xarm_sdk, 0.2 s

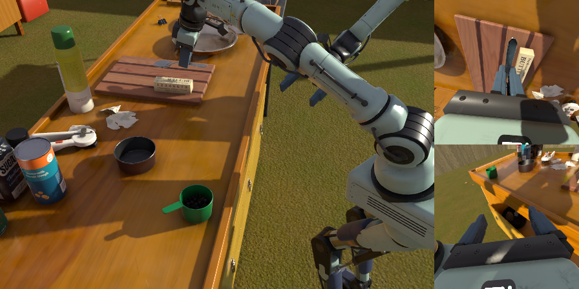R 244 184 974, -10 94 -32, 99 10 0, 90. L 544 353 996, 26 6 -96, -64 76 -13, 10. Camera -310 893 1531, 60 -47 -65, -61 -79 0
right.set_servo_cartesian([244.1, 183.8, 973.8, -179.3, -71.2, 95.0])
right.set_gripper_position(816)
left.set_servo_cartesian([543.6, 353.5, 996.1, -172.5, 13.4, -138.3])
left.set_gripper_position(87)

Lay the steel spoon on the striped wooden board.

right.set_servo_cartesian([252.6, 156.9, 974.8, -179.5, -71.1, 95.6])
left.set_servo_cartesian([569.5, 337.6, 971.9, -178.5, 18.0, -149.9])
left.set_gripper_position(65)
